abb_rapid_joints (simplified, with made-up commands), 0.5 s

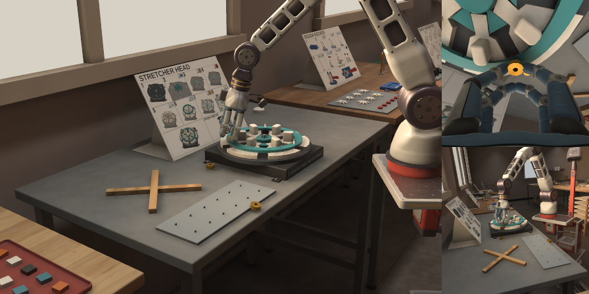R joints 4 24 111 4 31 -101, 857 -31 96, 25 2 -97, -7 100 0, 20, tips 19 -18 146, 18 19 146, -18 5 141, -18 -5 141. Torso joints 373. Base. Camera 770 1427 584, 7 -94 -34, -100 -7 -2
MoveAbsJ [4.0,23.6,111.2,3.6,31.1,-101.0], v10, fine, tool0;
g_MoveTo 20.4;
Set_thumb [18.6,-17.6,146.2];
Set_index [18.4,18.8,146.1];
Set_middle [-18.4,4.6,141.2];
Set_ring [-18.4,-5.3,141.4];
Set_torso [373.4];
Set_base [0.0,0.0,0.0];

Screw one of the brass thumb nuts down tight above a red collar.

MoveAbsJ [0.1,24.8,109.1,-16.2,36.9,-33.6], v200, fine, tool0;
g_MoveTo 5.4;
Set_thumb [18.8,9.3,132.9];
Set_index [18.4,-19.2,125.1];
Set_middle [-18.4,-17.2,127.9];
Set_ring [-18.4,16.8,128.0];
Set_base [0.0,0.1,0.0];
